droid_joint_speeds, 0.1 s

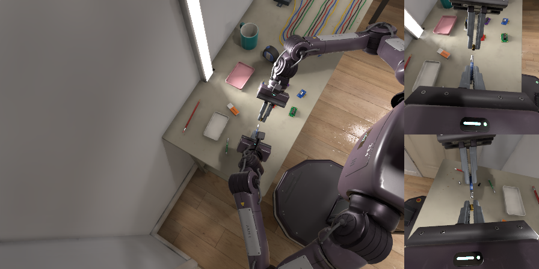R joints 40 47 -47 104 -66 8 -156, 448 -41 99, -1 78 -63, 96 18 20, 7. L joints 30 52 -45 121 -51 -13 -137, 436 31 100, 27 -71 -65, -96 -18 -20, 6. Torso joints 727. Camera 308 355 1145, 28 -20 -94, -84 -53 -14

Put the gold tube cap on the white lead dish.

[0.04, -0.09, -0.01, -0.10, 0.01, -0.03, 0.06, 1.00, -0.18, 0.04, 0.01, 0.12, 0.21, -0.24, 0.12, 1.00, -0.001]
